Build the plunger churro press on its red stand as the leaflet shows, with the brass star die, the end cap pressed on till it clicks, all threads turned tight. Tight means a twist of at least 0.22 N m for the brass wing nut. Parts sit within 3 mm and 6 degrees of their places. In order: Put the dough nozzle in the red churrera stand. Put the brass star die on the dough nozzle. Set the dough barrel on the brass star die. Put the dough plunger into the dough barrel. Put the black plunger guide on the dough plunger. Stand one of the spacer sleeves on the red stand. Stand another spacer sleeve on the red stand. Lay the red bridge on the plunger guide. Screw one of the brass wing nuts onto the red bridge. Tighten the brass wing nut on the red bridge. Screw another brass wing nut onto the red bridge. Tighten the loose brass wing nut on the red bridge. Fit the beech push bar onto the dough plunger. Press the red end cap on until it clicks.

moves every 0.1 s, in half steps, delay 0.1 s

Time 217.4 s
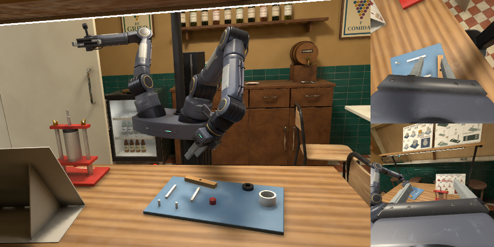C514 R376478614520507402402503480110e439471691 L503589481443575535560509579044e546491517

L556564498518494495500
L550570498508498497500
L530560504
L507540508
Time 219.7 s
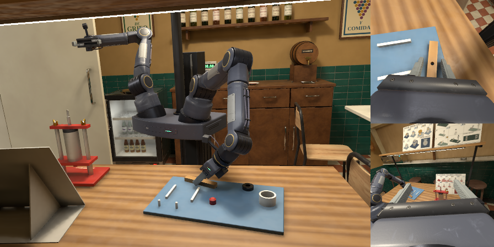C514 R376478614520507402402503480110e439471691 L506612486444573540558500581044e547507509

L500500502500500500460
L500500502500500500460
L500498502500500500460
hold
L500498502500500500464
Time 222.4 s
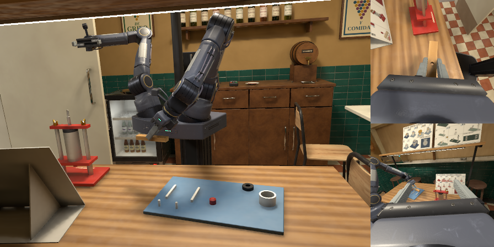C514 R375478614520507402402503480110e439470691 L457568501437573527540500592023e532473530

L413428521500488500500
L411430519500488502500
L411432519500488502500
L409436519500490500500
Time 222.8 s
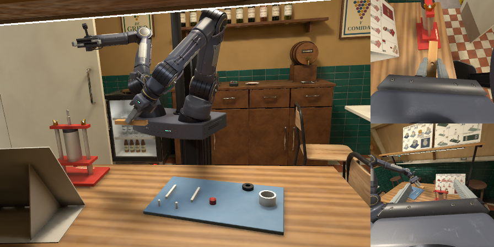C514 R375478614520507402402503480110e439470691 L438553505435573522532500595023e525468535

L407438519500490500500
L403444521500488502500
L403452521498488502500
L401458522498488502500
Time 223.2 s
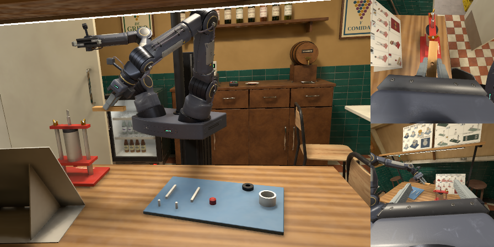C514 R375479614520507402402503480110e439470691 L417541509434573517524500597023e515466538

L398464524500488500500
L394472524500490500500
L396482524500492502500
L406496523e428522502
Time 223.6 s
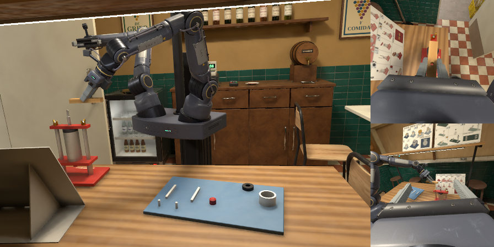C514 R375479614520507402402503480110e439470691 L395534514433573511517500599023e499467540

L415506523e432526499
L447514514e454522498
L473518508
L494518500
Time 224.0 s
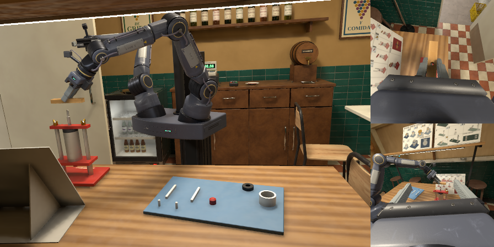C514 R375479614520507402402503480110e439471691 L379536518432573511515500599023e488472540

L502514500
L504510500
L504506500
hold
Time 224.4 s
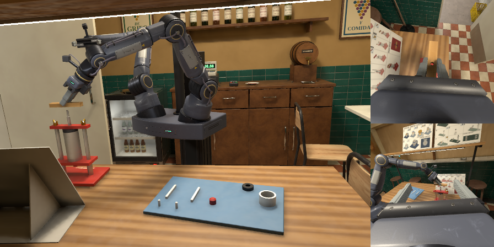C514 R375479614520507402402503480110e439471691 L378539518432573511515500599023e488473539

L504500502
hold
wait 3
L506498500
hold
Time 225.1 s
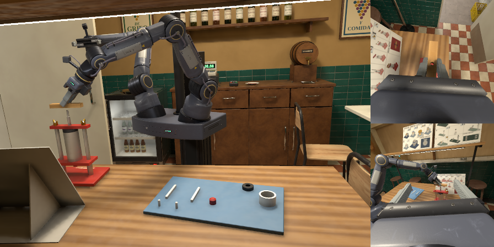C514 R375479614520507402402503480110e439471691 L378540518432573511515500599023e488473539

hold
hold
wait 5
L504504500498500500500
L504512500
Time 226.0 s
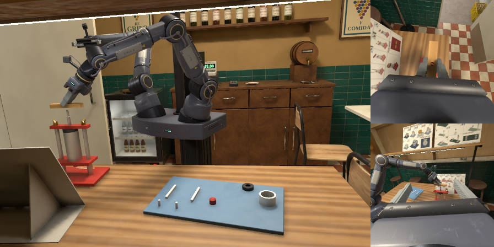C514 R375479614520507402402503480110e439471691 L379540518432573510515500599023e488473539

L504514502
L502514502
L502520500
L504528500
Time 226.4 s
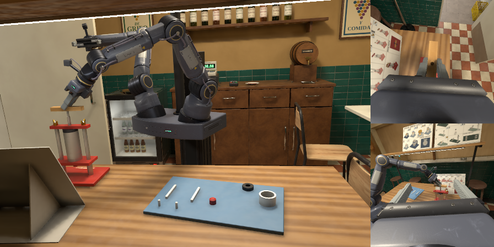C514 R375479614520507402402503480110e439471691 L379544518432573510515501599023e487474538

L504524500500500500500
L504518502
L502510502
hold
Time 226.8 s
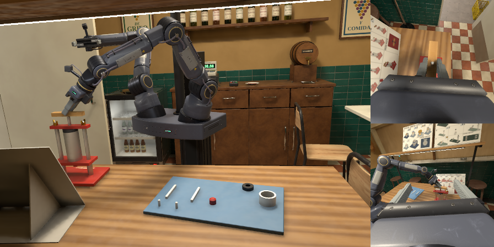C514 R375479614520507402402503480110e439471691 L379549518432573510515500599023e486475537

L504498500
hold
L504498500500500500513
hold
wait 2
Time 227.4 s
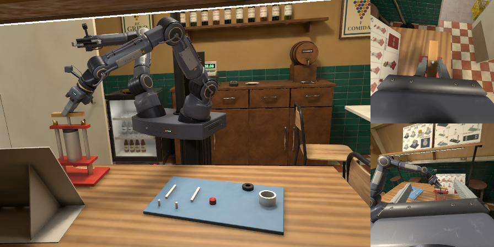C514 R375479614520507402402503480110e439471691 L379549518432573510515500599036e486475536

hold
hold
L510486501
L518474499
L530466496500498500500
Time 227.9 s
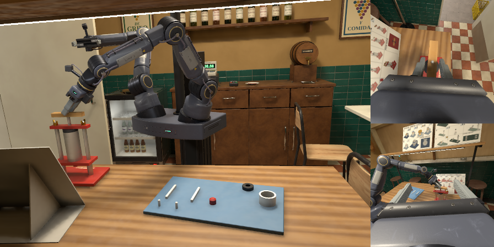C514 R375479614520507402402503480110e439471691 L380546518432573510515500599036e488474537

L544464493500496500506
L565470487500488500500
L583480480500480502500
L598496472500472502500
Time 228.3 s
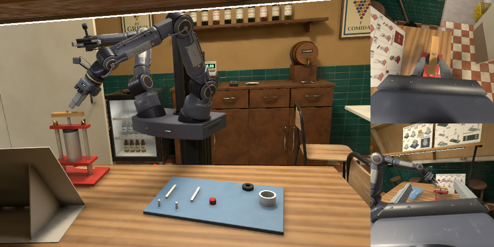C514 R375479614520507402402503480110e439471691 L393540514431573504506501600042e500467541

L606512466500468502500
L605526460500466502500
L601534458500466502500
L599542454500466502500
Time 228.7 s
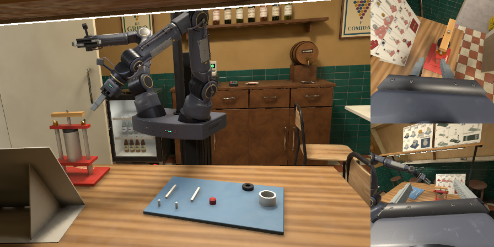C514 R375479614520507402402503480110e439471691 L415545506431571487482500598042e514462545

L597548452500466502500
L593552453498466502500
L592556451498464502500
L588554451500466502500
